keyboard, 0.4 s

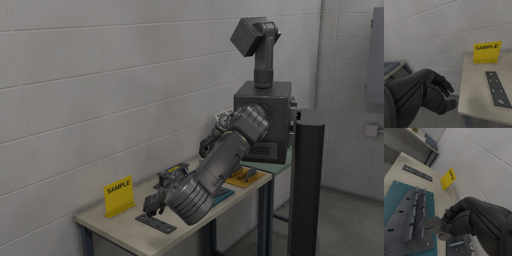R 54 689 1768, -5 100 0, -97 -5 -24, 1, tips 12 33 105, 20 46 106, 5 47 105, -8 35 47, -18 35 43. L -146 680 1221, 5 89 44, 100 -1 -10, 14, tips 13 -26 104, 20 -52 105, 5 -52 105, -9 -33 56, -18 -33 50. Base. Camera 870, -1 29 96, 100 3 0

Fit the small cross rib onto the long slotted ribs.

R> a39 r8 s65 q16 x1
